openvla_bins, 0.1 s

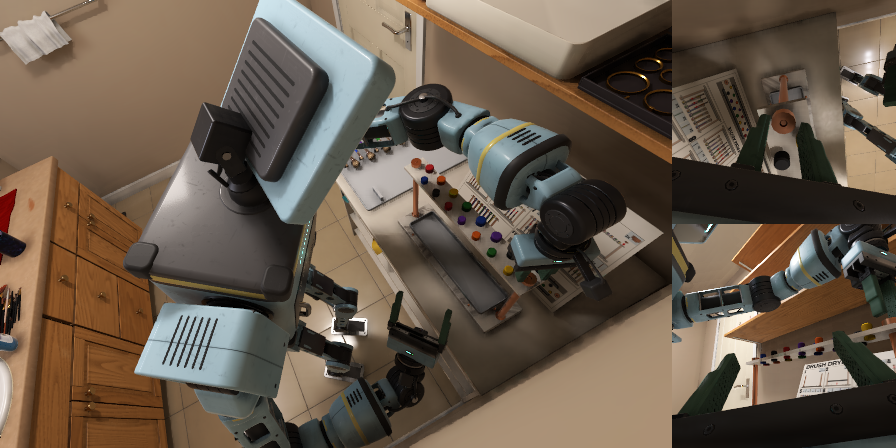R 191 181 700, 14 -96 -24, 82 25 -51, 99. L 370 95 599, 20 53 82, -98 11 16, 30. Base. Camera 906, -20 -53 -82

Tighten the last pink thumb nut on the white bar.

128 128 128 128 128 128 231 128 128 128 128 127 127 70 128 128 128
